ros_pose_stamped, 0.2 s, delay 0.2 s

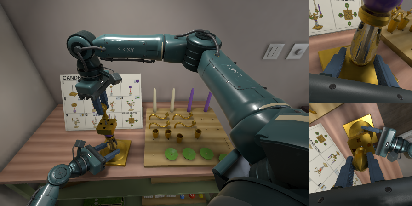R 503 -116 265, 0 0 -100, -68 74 0, 26. L 502 -107 44, 28 -90 -33, -96 -29 0, 54. Base. Head -35 37. Camera 99 -49 567, 65 -46 -61, -58 -81 0
right_pose: {position: {x: 0.5030, y: -0.1155, z: 0.2649}, orientation: {x: 0.363, y: -0.932, z: 0.001, w: 0.000}}
right_gripper: {position: 0.0256}
left_pose: {position: {x: 0.5016, y: -0.1065, z: 0.0441}, orientation: {x: 0.654, y: -0.486, z: 0.466, w: 0.344}}
left_gripper: {position: 0.0545}
base: {forward: 0.0000, left: 0.0000, turn_left: 0.000}
head: {pan: -0.619, tilt: 0.651}

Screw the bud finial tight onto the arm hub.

right_pose: {position: {x: 0.5049, y: -0.1130, z: 0.2593}, orientation: {x: 0.371, y: -0.928, z: 0.001, w: 0.000}}
right_gripper: {position: 0.0008}
left_pose: {position: {x: 0.5012, y: -0.1062, z: 0.0384}, orientation: {x: 0.658, y: -0.488, z: 0.461, w: 0.342}}
left_gripper: {position: 0.0542}
base: {forward: -0.0001, left: -0.0003, turn_left: 0.000}
